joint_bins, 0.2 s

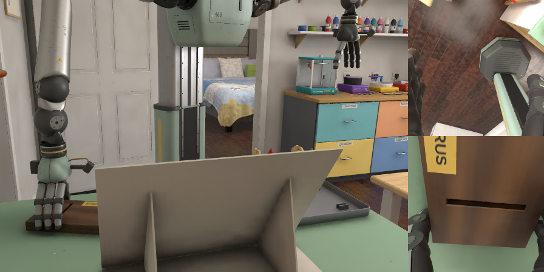R joints 49 92 -123 83 -16 8 128, 150 -673 22, 1 -1 -100, 75 -66 1, 126, tips 0 -63 149, 23 87 138, 0 84 140, -23 81 142. L joints 132 64 -129 123 -81 14 -126, 424 349 371, 0 0 -100, 0 -100 0, 126, tips 0 76 145, 23 -74 147, 0 -74 147, -23 -74 147. Torso joints 841. Base. Camera 1003 -1040 439, -67 70 -25, 72 69 1

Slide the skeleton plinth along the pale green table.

128 128 128 128 128 128 128 255 128 124 127 128 134 125 128 130 127 128 130 127 128 128 128 128 128 128 128 255 128 128 128 128 128 128 128 128 128 128 128 128 128 128 128 128
